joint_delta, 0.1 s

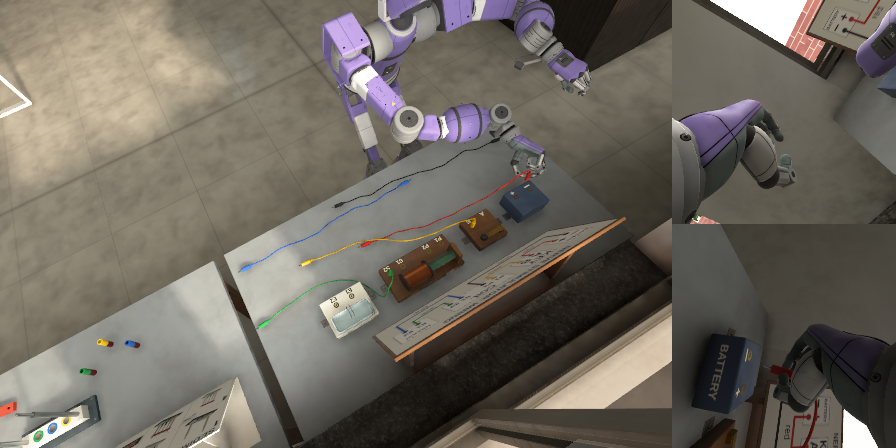R joints 104 -4 -88 69 3 -67 20, 681 126 124, 73 -46 -51, 59 80 12, 1, tips 18 34 106, 19 56 108, 7 45 63, -10 43 56. L joints 59 75 -17 128 26 -66 35, 553 370 245, 50 40 -77, -87 16 -47, 14, tips 17 -27 107, 18 -67 108, 6 -44 74, -10 -40 66. Torso joints 357. Base. Camera 1036 -616 1158, -45 12 -88, 46 88 -12

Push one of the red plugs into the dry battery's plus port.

R500541500501514544448499t501511495i502490494m500500500r500499500 L499501501500501501501500t500500500i500500500m500500500r500500499 B500500500
